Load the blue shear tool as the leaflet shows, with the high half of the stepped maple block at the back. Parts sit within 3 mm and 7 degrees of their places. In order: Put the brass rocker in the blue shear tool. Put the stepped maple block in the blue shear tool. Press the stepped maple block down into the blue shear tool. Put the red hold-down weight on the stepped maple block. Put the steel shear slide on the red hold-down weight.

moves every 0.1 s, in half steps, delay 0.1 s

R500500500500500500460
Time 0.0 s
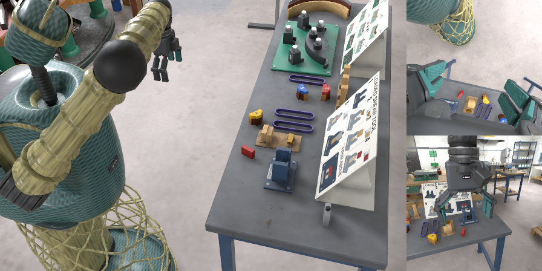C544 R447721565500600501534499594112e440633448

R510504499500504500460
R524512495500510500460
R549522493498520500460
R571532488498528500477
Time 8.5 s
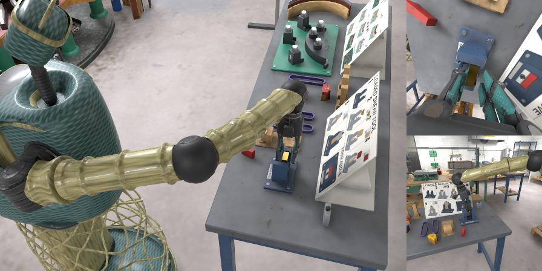C544 R547776507494597476595498470031e476693430

hold
R514504499
R514506503
R516508507502500494500
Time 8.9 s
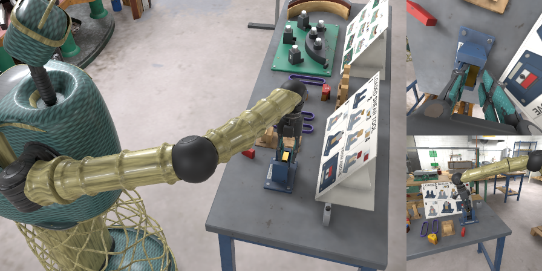C544 R547776507494597476595498470030e476693431

R515508509508500492500
R516508505517500491500
R514510503525500489500
R514514501527500490500
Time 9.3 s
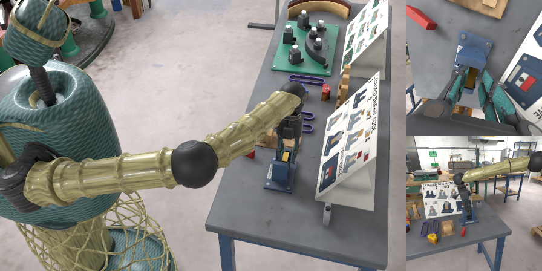C544 R547777507497599486595499470031e475695424

R514520499527500490500
R512526497519500491500
R512530495510500495500
R512528495
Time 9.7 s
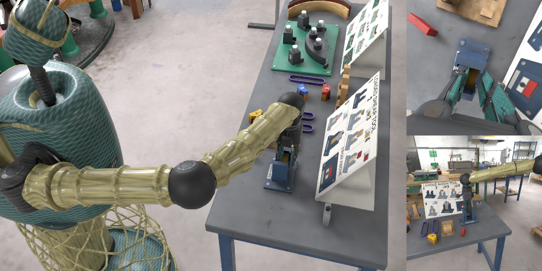C544 R547780507500600500595500470030e474698415

R510526497
R510526497
R510524497
R510522495
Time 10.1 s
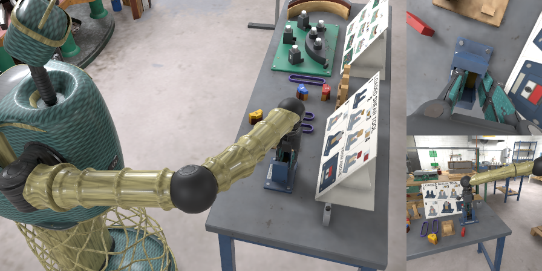C544 R547785507500600501595500470030e474702414

R510522495
R510520497
R510518497
R510516495
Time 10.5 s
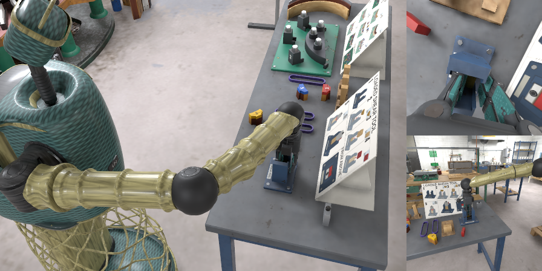C544 R547788507500600501595500470030e475703414

R510516495
hold
hold
R502506498500500498500
R496500500500500500500
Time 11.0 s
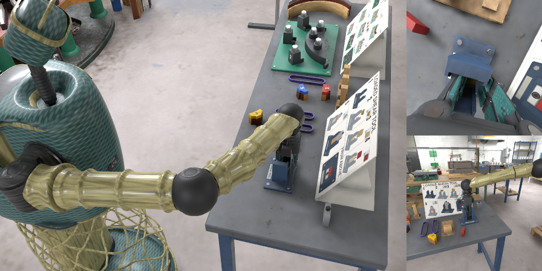C544 R547789507500600501595500470030e475704414

R496498500
R498496500500500498503
R500488500
R502480500
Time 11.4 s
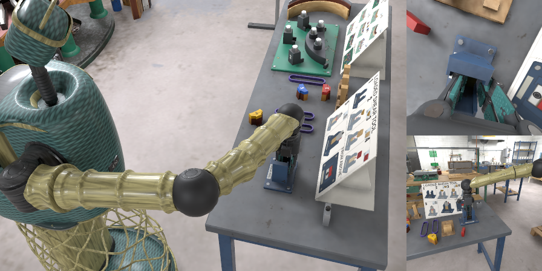C544 R546789507500600501595501470031e475704413

R502476500
R502476500
R502476500
R500476500
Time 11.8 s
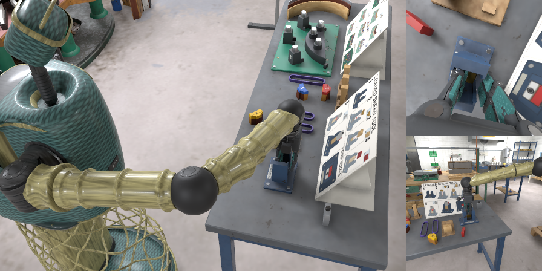C544 R547785507500600501595500470031e474702413

R500476500
R500476500
R500476500
R500476502
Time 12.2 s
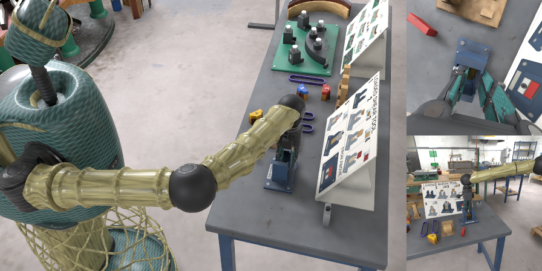C544 R547779507500600501595500470031e473698413

R500476502
R500474502
R500462500
R498454506500500500515
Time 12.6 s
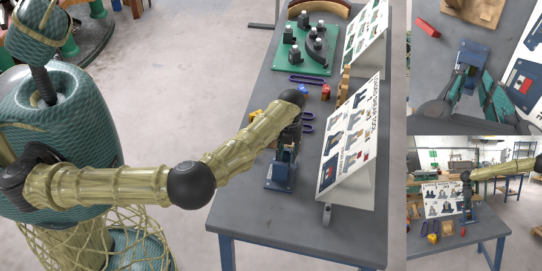C544 R547773507500600501595500470031e473695413

R490464531
R482482563
R475496591
R472504602498502500500
